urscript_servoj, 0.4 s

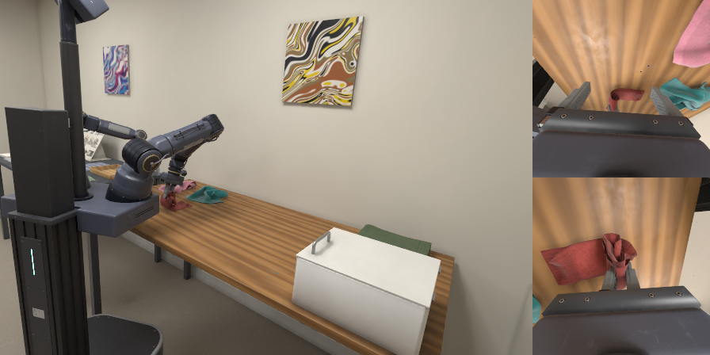R joints 21 62 38 100 -52 59 -15, 411 -101 72, -27 14 -95, -85 43 31, 14. L joints 24 66 51 77 -45 69 -83, 527 81 141, -19 -38 -91, 89 -45 0, 110. Torso joints 593. Base. Camera -897 -864 550, 96 18 -23, 21 -98 8
servoj([0.3672, 1.0785, 0.6594, 1.7395, -0.9060, 1.0316, -0.2580]) # right
rq_move(223) # right
servoj([0.4150, 1.1537, 0.8843, 1.3488, -0.7794, 1.2107, -1.4494]) # left
rq_move(0) # left
set_torso([0.593])
set_base([0.000, 0.000, 0.0000])

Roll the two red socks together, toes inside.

servoj([0.4090, 1.1250, 0.6980, 1.6202, -0.8002, 1.1612, -0.3963]) # right
rq_move(233) # right
set_base([0.000, 0.000, 0.0004])
